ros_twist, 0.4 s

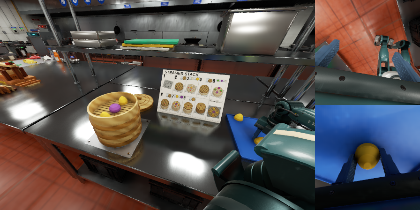R 125 -684 822, 0 0 -100, -100 7 0, 47. L 372 403 1208, 0 0 -100, 0 -100 0, 110. Base. Head -32 34. Camera 104 -47 1285, 70 -44 -56, -53 -85 0

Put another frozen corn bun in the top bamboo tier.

right_twist: {linear: {x: 0.015, y: 0.020, z: 0.101}, angular: {x: 0.00, y: 0.00, z: -0.02}}
right_gripper: {position: 0.037}
left_twist: {linear: {x: 0.000, y: 0.000, z: 0.000}, angular: {x: 0.00, y: 0.00, z: 0.00}}
left_gripper: {position: 0.110}
cmd_vel: {linear: {x: 0.000, y: 0.000}, angular: {z: 0.000}}
head: {pan: 0.00, tilt: 0.00}
